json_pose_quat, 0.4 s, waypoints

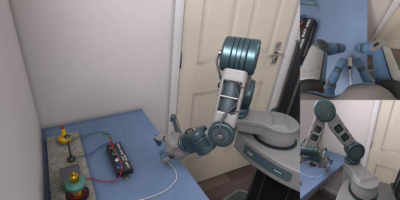R 391 -248 66, -9 -75 -65, -65 54 -54, 33, tips 0 -26 157, 27 0 157, 0 26 157, -26 0 157. Camera 881 338 699, -50 -72 -48, -82 57 1
{"arm": {"position": [0.391, -0.248, 0.066], "rotation": [0.181, 0.300, -0.858, 0.375], "gripper": 0.033, "thumb": [0.000, -0.026, 0.157], "index": [0.027, 0.000, 0.157], "middle": [0.000, 0.026, 0.157], "ring": [-0.026, 0.000, 0.157]}}

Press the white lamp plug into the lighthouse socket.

{"arm": {"position": [0.392, -0.247, 0.053], "rotation": [0.180, 0.299, -0.859, 0.374], "gripper": 0.034, "ring": [-0.027, 0.000, 0.157]}}
